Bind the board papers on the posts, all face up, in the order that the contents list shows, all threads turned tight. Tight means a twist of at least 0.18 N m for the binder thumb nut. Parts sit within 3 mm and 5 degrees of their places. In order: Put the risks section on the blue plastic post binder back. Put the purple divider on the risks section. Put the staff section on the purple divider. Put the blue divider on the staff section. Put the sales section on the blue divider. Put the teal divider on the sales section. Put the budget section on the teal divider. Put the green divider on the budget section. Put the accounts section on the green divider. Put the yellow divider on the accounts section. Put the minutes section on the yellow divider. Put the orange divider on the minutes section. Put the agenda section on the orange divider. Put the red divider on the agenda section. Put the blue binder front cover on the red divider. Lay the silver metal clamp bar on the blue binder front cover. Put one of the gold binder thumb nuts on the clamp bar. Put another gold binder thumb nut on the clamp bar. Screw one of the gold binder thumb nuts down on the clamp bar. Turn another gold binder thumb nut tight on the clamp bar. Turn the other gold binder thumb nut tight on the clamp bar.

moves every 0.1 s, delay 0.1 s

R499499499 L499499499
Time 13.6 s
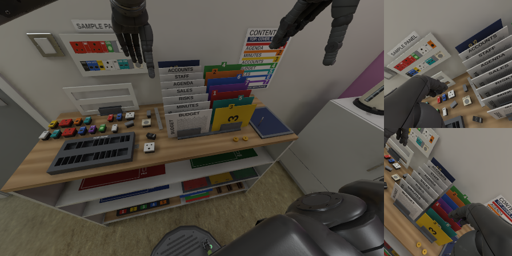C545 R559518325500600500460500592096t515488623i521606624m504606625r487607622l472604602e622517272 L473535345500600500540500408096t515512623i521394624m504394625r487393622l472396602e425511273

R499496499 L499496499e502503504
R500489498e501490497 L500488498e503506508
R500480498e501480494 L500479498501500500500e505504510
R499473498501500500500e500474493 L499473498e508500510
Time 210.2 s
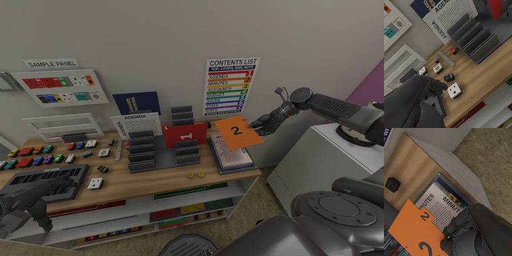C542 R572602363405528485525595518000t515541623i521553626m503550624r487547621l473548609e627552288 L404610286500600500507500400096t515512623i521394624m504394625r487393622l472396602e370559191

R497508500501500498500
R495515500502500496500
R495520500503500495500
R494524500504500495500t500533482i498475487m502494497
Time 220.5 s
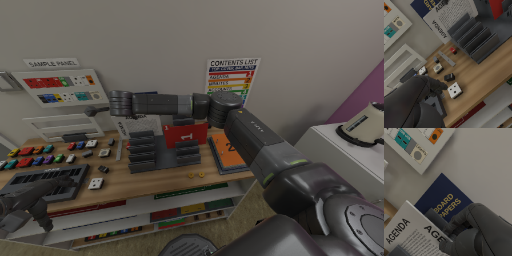C542 R439590370495595530471469591002t515539625i521556626m504555625r487553622l473557609e529558335 L405611286500600500507500400096t515512623i521394624m504394625r487393622l472396602e371559191

Rt501518494i499490497m501498499r500497499l500495500
Rt503533486i499483494m501496497r500496498
Rt505542477i498477490m501492494r501495498
R502498500t505539477i498476488m501490493r501493497
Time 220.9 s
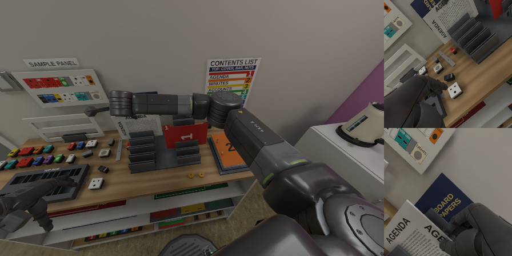C542 R439591370495595530471470591000t516542624i522556626m504554625r487552622l473552609e529558335 L405611286500600500507500400096t515512623i521394624m504394625r487393622l472396602e371559191

R502495500t504538478i497475488m501489494l500499500
R501490500499500500500m500489494
R501483500497500499500
R501476501493500499500
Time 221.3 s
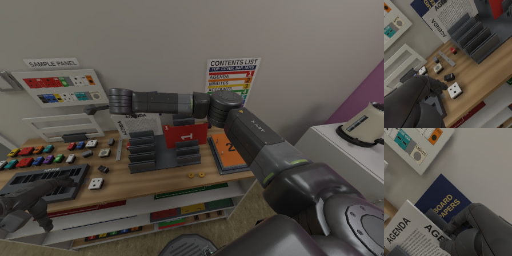C542 R439589370495596529470471591000t516542624i521555626m504554625r487552622l473551609e529557335 L405611286500600500507500400096t515512623i521394624m504394625r487393622l472396602e371559191

R501469501489500499500
R504462501488501499500e494477497
R509456501488503500500e495473496
R517450500489504502500e502472497 Le500499499
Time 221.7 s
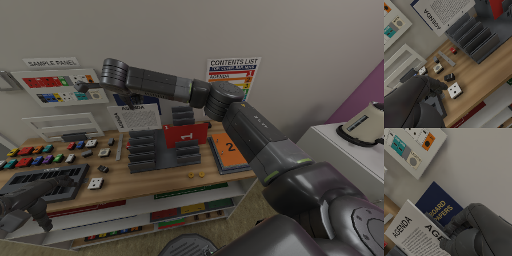C542 R440576370497599515471485594000t516542624i521555626m503553624r487550621l473550609e527550334 L405610285500600500507500400096t515512623i521394624m504394625r487393622l472396602e371559191

R526444500489506504500
R537451499489509506500i498474487m501491495
R545453499488511508500
R551469499487513509500
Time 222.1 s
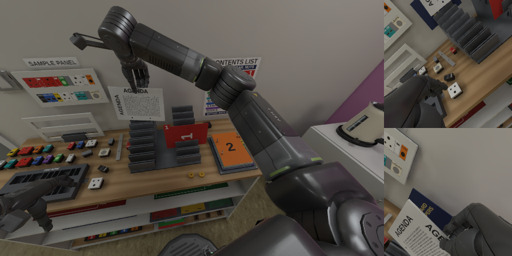C542 R451556370491600500481498598000t516542624i521555626m503553624r487550621l473550609e531540334 L405610285500600500507500400096t515512623i521394624m504394625r487393622l472396602e371559191

R556482500485514510500
R559492500484515511500e549507507
R561499499483516511500e556507504
R562505498483516511500e562504499
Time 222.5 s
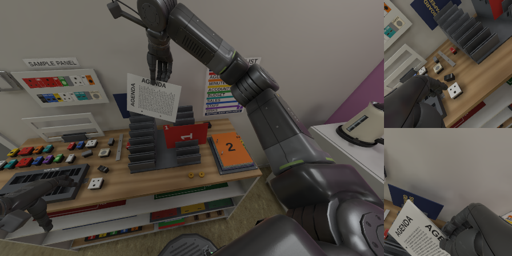C542 R471549369475595484499517599000t516542624i521555626m503553624r487550621l473550609e547540336 L405610286500600500507500400096t515512623i521394624m504394625r487393622l472396602e371559191

R562510498483516511500e566507494
R563514498483516512500
R562516498483516512500
R561521498483515511500
